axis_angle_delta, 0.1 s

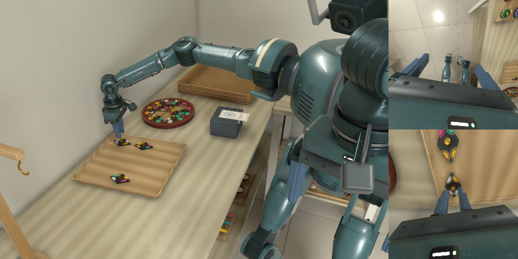R 294 -716 59, 0 0 -100, 85 52 0, 24. L 516 152 426, 0 0 -100, 0 -100 0, 110. Base. Camera 832 208 749, -60 -57 -56, -67 74 -4

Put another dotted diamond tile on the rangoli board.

right position: -0.1 0.0 -0.3
left position: 0.0 0.0 0.0
base: 0.0 0.0 0.0
